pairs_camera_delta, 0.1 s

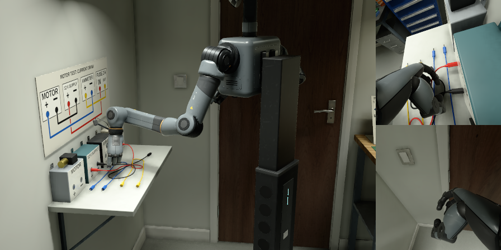R 135 -126 2313, -63 72 29, 30 -12 95, 11, tips 18 27 108, 26 65 109, 6 44 75, -13 40 67. L -349 171 1768, -22 77 60, -24 -64 73, 12, tips 17 -27 108, 26 -66 109, 6 -44 74, -13 -40 67. Base. Camera 1611, -1 -96 -27

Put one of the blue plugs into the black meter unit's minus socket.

R: position x=+1 y=+0 z=+0 grip=+1 thumb thumb_x=+0 thumb_y=+0 thumb_z=+0 index index_x=+0 index_y=+0 index_z=+0 middle middle_x=+0 middle_y=+0 middle_z=+0 ring ring_x=+0 ring_y=+0 ring_z=+1 | L: position x=+20 y=-7 z=-9 rotation rx=+0.0 ry=+0.0 rz=-0.1 grip=-1 thumb thumb_x=+0 thumb_y=+0 thumb_z=-1 index index_x=+0 index_y=+0 index_z=+0 middle middle_x=+0 middle_y=+0 middle_z=+0 ring ring_x=+0 ring_y=+0 ring_z=-1 | base forward=+0 left=+0 turn_left=+0.0
